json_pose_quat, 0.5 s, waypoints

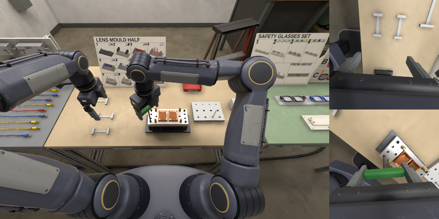R 368 70 184, 0 0 -100, 74 -67 0, 83. L 388 279 187, 0 0 -100, 100 0 0, 110. Base. Head 0 55. Camera 45 1 655, 57 0 -82, 0 -100 0
{"right": {"position": [0.368, 0.070, 0.184], "rotation": [0.002, 0.914, 0.405, 0.000], "gripper": 0.083}, "left": {"position": [0.388, 0.279, 0.187], "rotation": [0.000, 0.707, 0.708, -0.001], "gripper": 0.110}, "base": [0.000, 0.000, 0.000], "head": [0.000, 0.961]}

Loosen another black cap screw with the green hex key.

{"right": {"position": [0.368, 0.059, 0.214], "rotation": [0.002, 0.999, -0.037, -0.002], "gripper": 0.070}}
